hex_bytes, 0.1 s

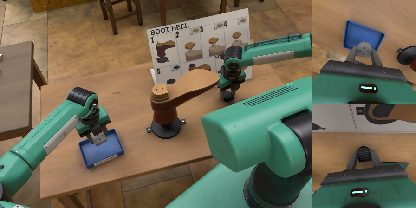R 231 973 784, 0 100 0, 91 0 41, 43. L -271 887 548, 0 100 0, 85 0 52, 45. Camera 989, -6 79 61, 100 7 0

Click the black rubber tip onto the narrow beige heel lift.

7FE7F97A8800800800B31800800800800800800AF5
